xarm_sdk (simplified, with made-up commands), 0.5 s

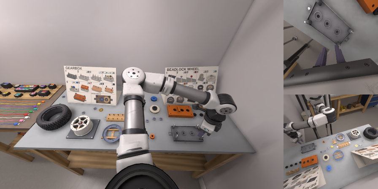R 521 -319 114, 1 -1 -100, 76 -65 1, 26. Base. Head 0 42. Camera 254 -1 627, 74 0 -67, 0 -100 0
arm.set_servo_cartesian([521.3, -318.6, 113.9, 179.5, 0.1, 49.4])
arm.set_gripper_position(199)
base.move(0.0, 0.0, 0.0)
head.move(0.1, 41.9)

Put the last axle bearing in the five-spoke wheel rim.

arm.set_servo_cartesian([521.4, -317.6, 114.3, 179.5, 0.2, 49.4])
base.move(-1.3, 44.2, 0.0)
